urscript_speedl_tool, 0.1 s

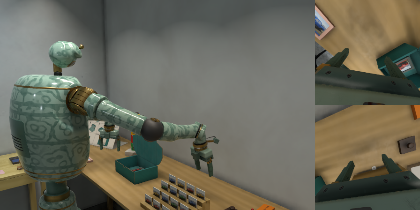R 222 554 1322, 18 98 11, 52 0 -86, 82. L -308 580 1751, -1 100 1, 97 1 -26, 106. Base. Camera 1459, 0 17 99, 100 1 0

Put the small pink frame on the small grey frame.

speedl(in_tool([0.000, 0.000, 0.000, 0.00, 0.00, 0.00]), a=5) # right
rq_move(65) # right
speedl(in_tool([0.080, -0.224, 0.013, -0.04, -0.01, -0.88]), a=5) # left
rq_move(9) # left
set_base([0.000, 0.000, 0.00])
